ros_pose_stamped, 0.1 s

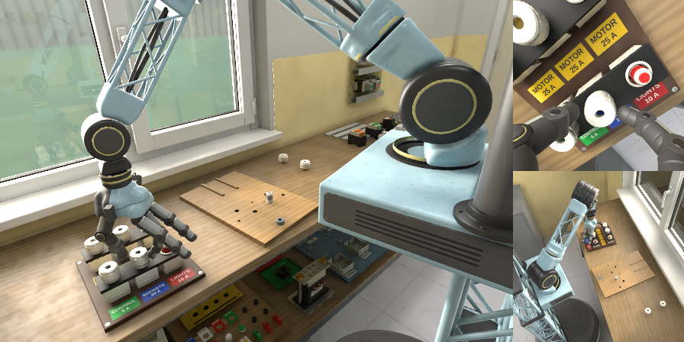R 552 394 93, 0 0 -100, -79 -61 1, 47, tips 0 -36 176, 30 124 157, 0 34 178, -30 125 157. Camera -50 644 544, 60 -69 -41, -77 -64 -5
pose: {position: {x: 0.5519, y: 0.3936, z: 0.0934}, orientation: {x: 0.897, y: -0.443, z: -0.002, w: 0.002}}
gripper: {position: 0.0473}
thumb: {thumb_x: 0.0000, thumb_y: -0.0363, thumb_z: 0.1756}
index: {index_x: 0.0303, index_y: 0.1244, index_z: 0.1568}
middle: {middle_x: 0.0000, middle_y: 0.0343, middle_z: 0.1780}
ring: {ring_x: -0.0303, ring_y: 0.1247, ring_z: 0.1568}

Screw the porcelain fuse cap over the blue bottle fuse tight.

pose: {position: {x: 0.5517, y: 0.3935, z: 0.0933}, orientation: {x: 0.895, y: -0.446, z: -0.002, w: 0.002}}
gripper: {position: 0.0445}
thumb: {thumb_x: 0.0000, thumb_y: -0.0322, thumb_z: 0.1756}
index: {index_x: 0.0303, index_y: 0.1240, index_z: 0.1571}
middle: {middle_x: 0.0000, middle_y: 0.0302, middle_z: 0.1780}
ring: {ring_x: -0.0303, ring_y: 0.1248, ring_z: 0.1567}
